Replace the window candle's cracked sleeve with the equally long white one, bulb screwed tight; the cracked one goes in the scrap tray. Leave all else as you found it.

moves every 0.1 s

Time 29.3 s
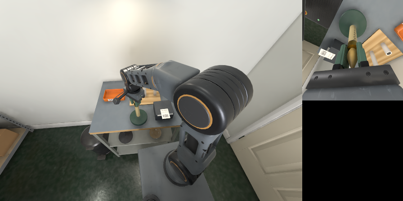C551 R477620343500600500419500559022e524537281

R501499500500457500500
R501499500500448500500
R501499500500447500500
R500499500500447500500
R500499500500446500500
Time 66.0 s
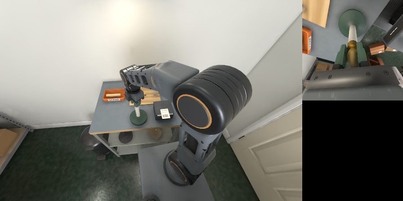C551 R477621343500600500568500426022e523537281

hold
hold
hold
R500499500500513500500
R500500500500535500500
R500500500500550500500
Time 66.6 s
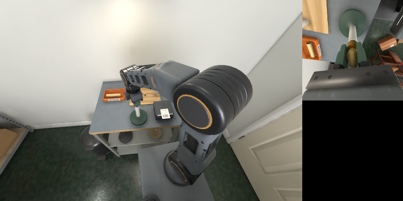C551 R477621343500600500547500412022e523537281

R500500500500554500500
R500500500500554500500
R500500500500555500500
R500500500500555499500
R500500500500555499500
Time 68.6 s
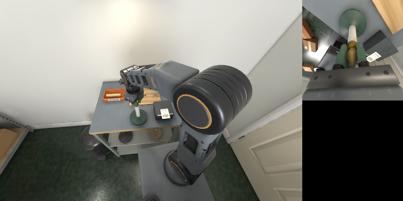C551 R477621343500600500558500582022e523537281

R500499500500520500500
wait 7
R500498500500500500510
R500498500500500500506
hold
hold
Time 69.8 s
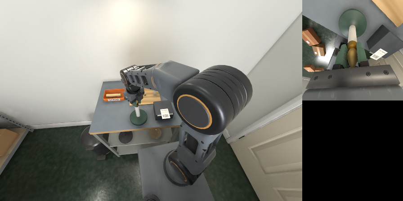C551 R477621343500600500566500575022e523537281

hold
hold
R501501500500488500500
R501501500500465500500
R500500500500450500500
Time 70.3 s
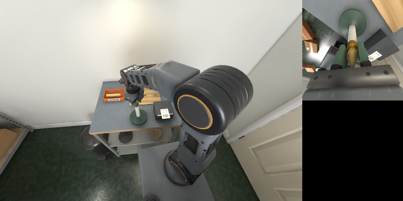C551 R477621343500600500546500589028e523537281

R500500500500446500500
R500500500500446500500
R500500500499446500500
R500500500499445500500
R500500500500445500500
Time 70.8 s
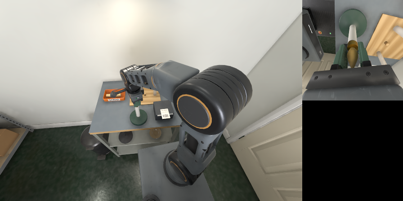C551 R477621343500600500446500584028e523537281

R500500500500445500500
R500500500500446500500
R500500500500446500500
R500500500499446500500
R500500500499446500500
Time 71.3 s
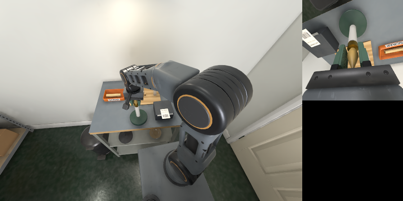C551 R477621343500600500400500506028e523537281

R500500500500446501500
R501500500500445501500
R501500500500446500500
R500500500500445500500
R500499500500446500500
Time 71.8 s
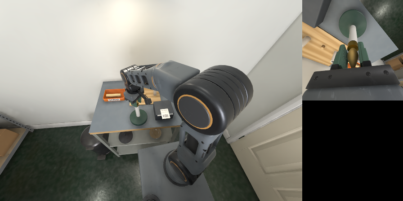C551 R477621343500600500444500417028e524537281

R500500500500445500500
R500500500500445500500
R500500500500446500500
R500500500500445500500
R500500500500457500500
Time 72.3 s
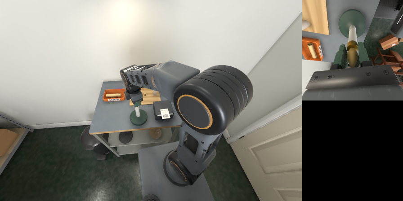C551 R477621343500600500544500410028e523537281

R500500500500480500500
hold
hold
R500500500500501500485
hold
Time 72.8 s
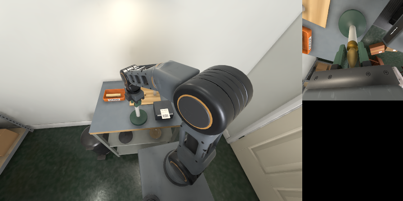C551 R477621343500600500568500426028e523537281

hold
hold
hold
hold
R500500500500512500500
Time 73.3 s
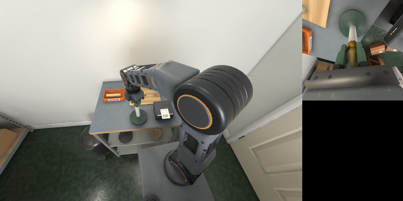C551 R477621343500600500567500426021e523537281

R500500500500534500500
R500500500500550500500
R500500500500554500500
R500500500500554500500
R500500500500555500500
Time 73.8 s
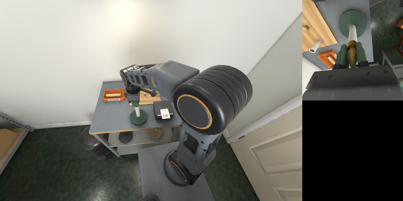C551 R477621343500600500487500401021e523537281

R500500500500554500500
R500500500500555500500
R500500500500555500500
R500500500500555499500
R501500500500555499500
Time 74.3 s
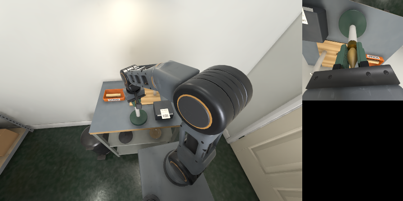C551 R477621343500600500408500461021e523537281

R501500500500554500500
R501500500501554500500
R501500500500555499500
R501500500500554499500
R501500500500555499500
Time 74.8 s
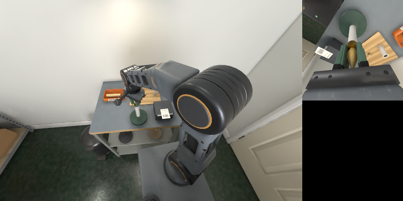C551 R477621343500600500414500552021e523537281

R501500500500555499500
R501500500500555499500
R501500500500554499500
R501500500500554500500
R501500500500555500500
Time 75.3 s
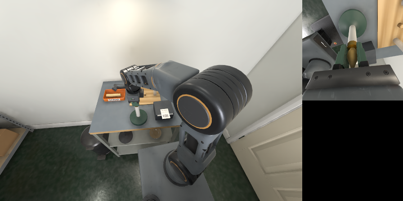C551 R477621343500600500502500600021e523537281

R501500500500554500500
R501500500500541499500
R501500500500519499500
R501500500500505500500
hold
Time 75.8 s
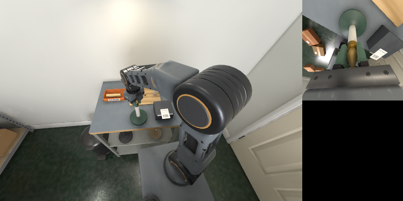C551 R477621343500600500566500575021e523537281

hold
R501500500500500500510
R501500500500500500507
hold
hold
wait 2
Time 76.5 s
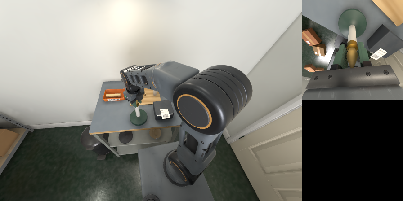C551 R477621343500600500566500575028e523537281

R499500500500487500500
R499500500500466500500
R500500500500453500500
R500499500500449500500
R500499500500448500500
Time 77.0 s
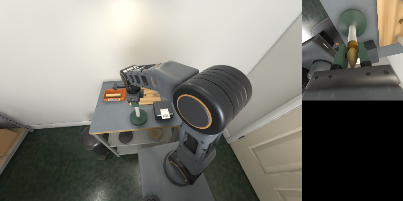C551 R477621343500600500509500600028e523537281

R500500500500447500500
R500500500499448500500
R500500500499448500500
R500500500500449501500
R501500500500448501500
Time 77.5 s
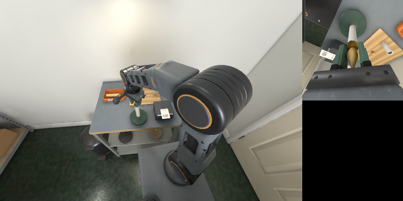C551 R477621343500600500415500553028e523537281

R501500500500447500500
R500500500500447500500
R500500500500448500500
R500500500500448500500
R500500500500447500500
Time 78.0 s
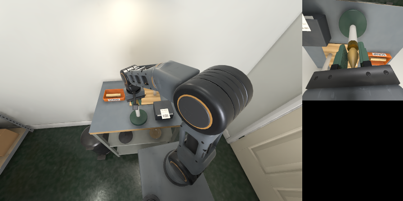C551 R477621343500600500409500457028e523537281

R500500500500448500500
R500500500500447500500
R500500500500448500500
R500500500500448500500
R500500500500448500500
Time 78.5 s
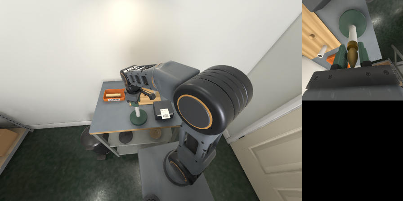C551 R477621343500600500487500401028e523537281

R500500500500448500500
R500500500500447500500
R500500500500459500500
R500500500500481500500
hold
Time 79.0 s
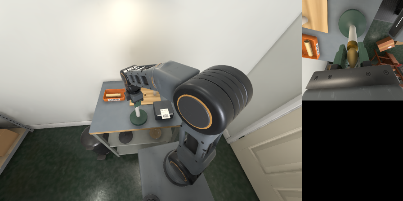C551 R477621343500600500552500414028e523537281

hold
R500500500500500500484
hold
hold
hold
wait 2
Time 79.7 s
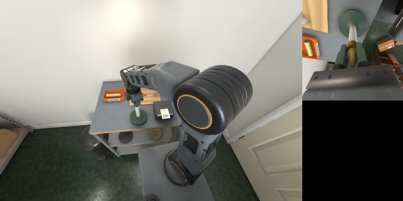C551 R477621343500600500552500414021e523537281

R501500500500512500500
R501500500500534500500
R501500500500548499500
R501500500500552499500
R500500500500553500500
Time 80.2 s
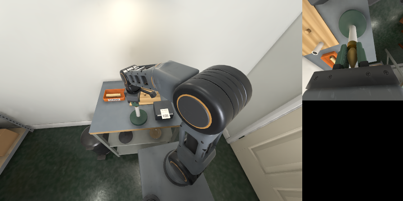C551 R477621343500600500480500402021e523537281

R500500500500553500500
R500500500500552500500
R500500500500553500500
R501500500500552500500
R501500500500552500500
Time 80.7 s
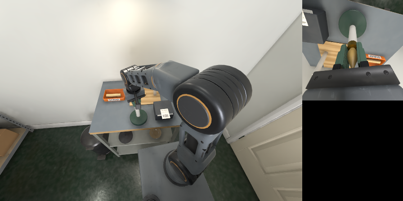C551 R477621343500600500411500455021e523537281

R501500500500553499500
R501500500500554499500
R501500500500553499500
R501500500500553499500
R501500500500553499500
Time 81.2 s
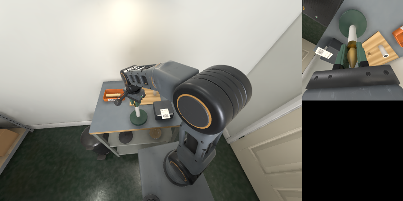C551 R477621343500600500415500552021e523537281

R501500500500553499500
R501500500500553499500
R501500500500553500500
R500500500500551500500
R501500500500548500500
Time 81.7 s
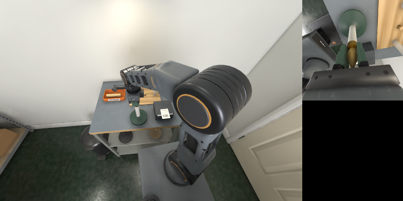C551 R477621343500600500507500600021e523537281

R501500500500542500500
R501500500500534499500
R500500500500524500500
R499500501500511500500
hold
